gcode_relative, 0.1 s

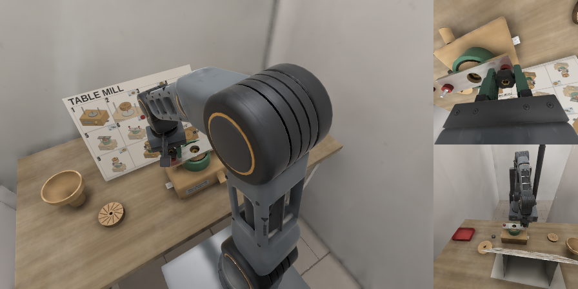R 412 47 164, 0 0 -100, 19 98 0, 31. Base. Camera 7 127 662, 56 -33 -76, -51 -86 0

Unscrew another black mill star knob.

G91 G1 X0.0 Y0.0 Z0.0 A0.0 B0.0 C0.0 S45.4
